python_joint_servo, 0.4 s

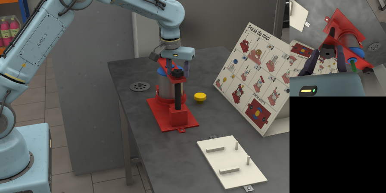R joints -19 39 -3 81 -17 71 -57, 621 168 207, 0 0 -100, -79 62 0, 50. Torso joints 529. Base. Camera 309 -951 736, 17 87 -47, 97 -22 -5
arm.servo_j([-0.326, 0.679, -0.058, 1.405, -0.303, 1.247, -0.993])
arm.gripper.move(0.050)
torso.move(0.529)
base.move(0.000, 0.000, 0.000)

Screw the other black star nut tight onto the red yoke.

arm.servo_j([-0.158, 0.660, 0.167, 1.448, -0.458, 1.224, -1.767])
